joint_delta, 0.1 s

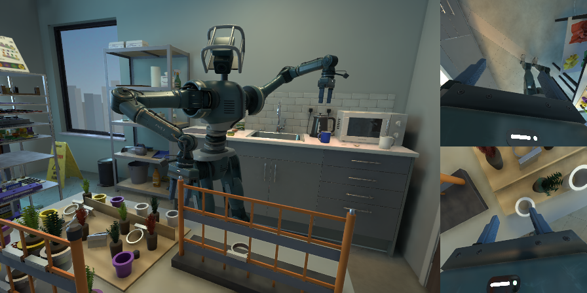R joints 90 99 -124 126 56 -70 119, 261 -460 121, 3 -23 -97, -99 -14 0, 64. L joints -21 125 33 89 122 -98 17, 419 405 485, 0 0 -100, 0 -100 0, 110. Torso joints 480. Base. Camera 870 -874 482, -68 70 -22, 71 70 3

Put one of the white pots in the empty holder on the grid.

R458525491512466530521500 L498500500500500501500500 B500500500
